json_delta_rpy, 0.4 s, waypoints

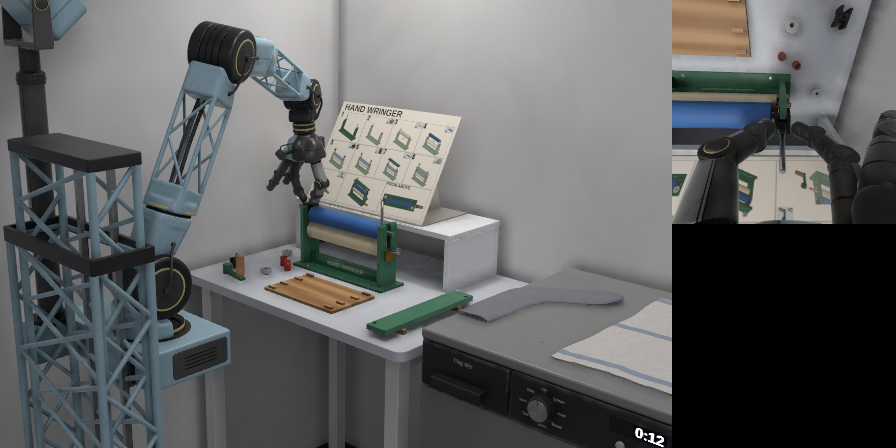R 698 185 192, 10 2 -99, 3 100 3, 20, tips 0 -23 176, 30 122 159, 0 20 178, -30 124 157. Camera -938 -1503 754, 69 67 -26, 70 -72 0

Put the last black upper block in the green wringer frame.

{"arm": {"position": {"x": -5.1, "y": 2.0, "z": 58.4}, "rotation": {"roll": 0.4, "pitch": 0.2, "yaw": -3.4}, "thumb": {"thumb_x": 0.0, "thumb_y": 0.2, "thumb_z": 0.0}, "index": {"index_x": 0.0, "index_y": 3.2, "index_z": -2.7}, "middle": {"middle_x": 0.0, "middle_y": -0.6, "middle_z": 0.0}, "ring": {"ring_x": 0.0, "ring_y": 0.3, "ring_z": -0.3}}}
